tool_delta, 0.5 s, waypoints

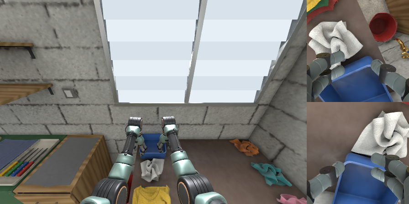R 82 620 472, -2 100 0, -94 -2 -34, 38, tips 0 -28 145, 12 27 146, -12 27 146. L -99 619 455, 1 100 -3, -86 3 50, 37, tips 0 28 145, 12 -27 147, -12 -27 146. Base. Head 0 28. Camera 815, 0 47 88, 100 0 0

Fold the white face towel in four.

R501498587500500500501t500500500i500501500m500501500 L498502588500500500501t500500500i500500500m500500500 B500500500 E500501
